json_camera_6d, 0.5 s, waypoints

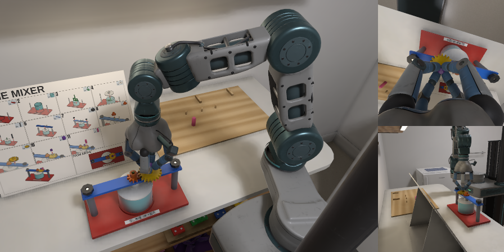R -105 102 750, -6 74 66, -99 -11 3, 10, tips 0 -14 156, 15 0 156, 0 15 156, -14 0 156. Base. Camera 736, 6 -74 -66
{"arm": {"position": [-0.105, 0.102, 0.750], "rotation": [-0.097, 0.658, -0.746, -0.993, -0.111, 0.031], "gripper": 0.010, "thumb": [0.000, -0.014, 0.156], "index": [0.015, 0.000, 0.156], "middle": [0.000, 0.015, 0.156], "ring": [-0.014, 0.000, 0.156]}, "base": [0.000, 0.000, 0.000]}

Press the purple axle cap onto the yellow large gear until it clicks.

{"arm": {"position": [-0.105, 0.101, 0.750], "rotation": [-0.097, 0.658, -0.747, -0.993, -0.111, 0.031], "gripper": 0.024, "thumb": [0.000, -0.022, 0.157], "index": [0.023, 0.000, 0.157], "middle": [0.000, 0.023, 0.156], "ring": [-0.023, 0.000, 0.157]}, "base": [0.000, 0.000, 0.000]}
